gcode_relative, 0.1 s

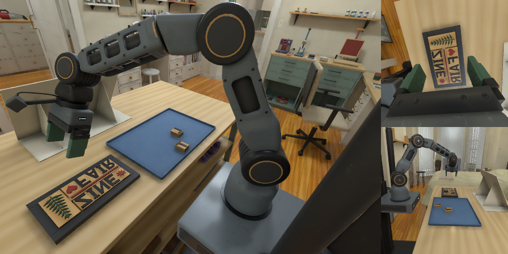R 477 289 1036, -1 42 -91, 100 2 0, 88. Base. Camera 29 413 1351, 45 -71 -55, -81 -58 8

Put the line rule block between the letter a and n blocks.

G91 G1 X0.0 Y0.0 Z0.0 A0.0 B0.0 C0.0 S93.6
